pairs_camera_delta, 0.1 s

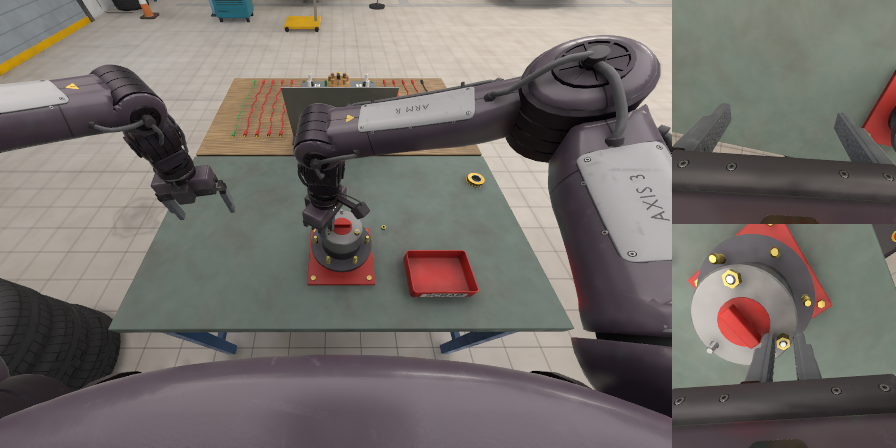R -23 16 602, 0 57 82, -50 71 -50, 19. L -321 -33 593, 0 57 82, 98 -15 10, 110. Base. Head 0 55. Camera 685, 0 -57 -82

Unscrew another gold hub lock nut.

R: position x=+0 y=+0 z=+0 rotation rx=+0.0 ry=+0.2 rz=-0.1 grip=-19 | L: position x=+0 y=+0 z=+0 rotation rx=+0.0 ry=+0.0 rz=+0.0 | base forward=+0 left=+0 turn_left=+0.0 | head pan=+0.1 tilt=+0.0
